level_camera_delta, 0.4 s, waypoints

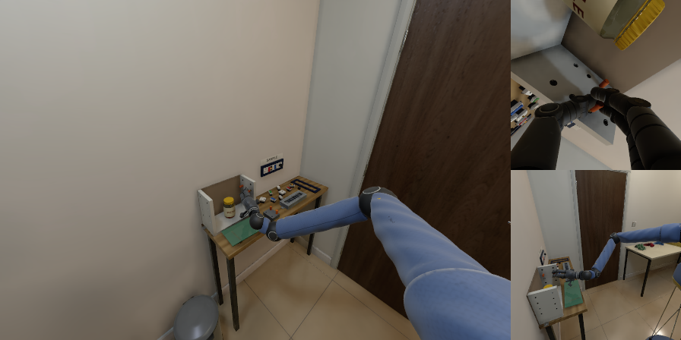R -53 572 894, -23 3 97, -59 -80 -11, 0, tips 0 -10 175, 15 0 173, -15 16 179. Base. Camera 734, 0 42 91, 100 0 0

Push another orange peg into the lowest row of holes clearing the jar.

R511500510500500500500t500516493i500492496m500471486 B500500500
